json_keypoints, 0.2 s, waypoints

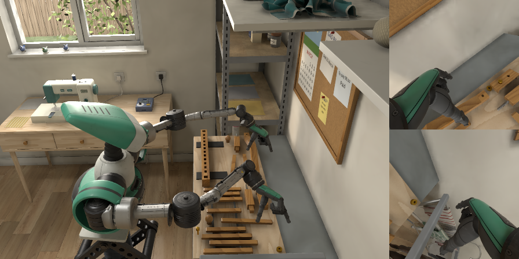R 649 -89 198, 0 -71 -71, 100 0 0, 72, tips 15 -12 123, 15 105 124, 6 43 74, -9 40 66, -21 39 60. L 647 390 197, -2 -17 -99, -100 10 0, 72, tips 15 12 123, 15 -105 124, 6 -44 75, -10 -40 66, -21 -39 60. Base. Camera 428 -1029 1185, -7 85 -52, 100 6 -3
{"right": {"points": [649.0, -4.6, 283.1, 602.8, -89.3, 198.3, 694.5, -89.4, 198.0], "thumb": [15.1, -12.3, 123.0], "index": [15.0, 105.5, 123.6], "middle": [6.1, 43.3, 74.4], "ring": [-9.5, 40.2, 66.2], "little": [-21.0, 38.9, 60.1]}, "left": {"points": [649.2, 409.9, 315.6, 601.3, 394.5, 197.3, 692.8, 385.5, 197.2], "thumb": [15.2, 12.3, 123.0], "index": [15.0, -105.5, 123.6], "middle": [6.4, -43.9, 74.5], "ring": [-10.0, -40.4, 66.4], "little": [-21.3, -39.0, 60.2]}, "base": [0.0, 0.0, 0.000]}

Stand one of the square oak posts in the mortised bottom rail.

{"right": {"points": [648.7, -2.9, 283.5, 602.5, -87.8, 198.8, 694.4, -87.9, 198.6], "thumb": [14.9, -12.0, 123.1], "index": [15.4, 105.7, 124.2], "middle": [6.2, 43.8, 74.9], "ring": [-9.5, 40.2, 66.1], "little": [-21.1, 39.1, 60.3]}, "left": {"points": [648.9, 411.7, 315.3, 601.1, 396.1, 197.1, 692.6, 387.1, 197.0], "thumb": [15.1, 12.0, 123.1], "index": [14.9, -105.7, 124.2], "middle": [6.4, -43.9, 74.4], "ring": [-10.0, -40.4, 66.9], "little": [-20.8, -38.6, 60.4]}, "base": [-9.1, 40.2, 0.008]}
